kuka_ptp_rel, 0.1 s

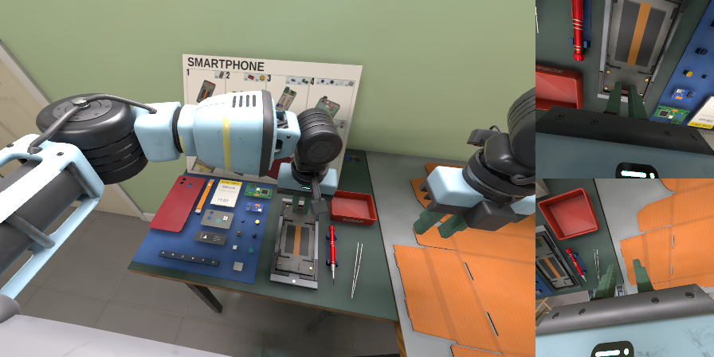R joints 149 55 -111 123 -78 82 66, 436 -242 118, 0 0 -100, -1 -100 0, 30. L joints 121 8 -95 86 88 -85 77, 505 -23 25, 1 0 -100, 3 100 0, 13. Torso joints 307. Base. Head 9 49. Camera 222 12 442, 65 10 -75, 15 -99 0

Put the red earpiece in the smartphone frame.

L: PTP_REL {A1 0.10, A2 0.02, A3 0.06, A4 0.08, A5 0.03, A6 -0.09, A7 0.06}
L: GRIP(28.0)
